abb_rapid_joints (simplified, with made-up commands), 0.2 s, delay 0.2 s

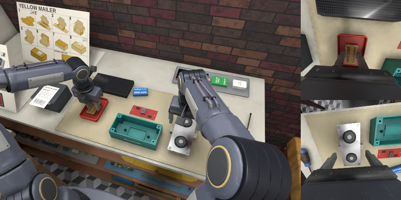R joints -15 27 2 92 -21 68 24, 470 -134 895, 0 0 -100, -5 100 0, 92. L joints 37 30 46 100 -46 68 -150, 455 266 835, 0 1 -100, 4 -100 -1, 37. Torso joints 386. Base. Camera 69 -184 1542, 56 25 -79, 37 -93 -4
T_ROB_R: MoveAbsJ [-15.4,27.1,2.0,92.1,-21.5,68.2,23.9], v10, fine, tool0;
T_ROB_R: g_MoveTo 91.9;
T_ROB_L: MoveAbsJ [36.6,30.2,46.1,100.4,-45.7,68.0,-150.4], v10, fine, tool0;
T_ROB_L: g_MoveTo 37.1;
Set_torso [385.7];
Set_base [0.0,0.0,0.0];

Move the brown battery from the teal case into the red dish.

T_ROB_R: MoveAbsJ [-15.5,27.0,2.0,91.9,-21.4,68.5,23.8], v10, fine, tool0;
T_ROB_L: MoveAbsJ [37.5,30.5,47.6,100.4,-46.5,68.7,-149.8], v30, fine, tool0;
T_ROB_L: g_MoveTo 48.7;
Set_torso [384.0];
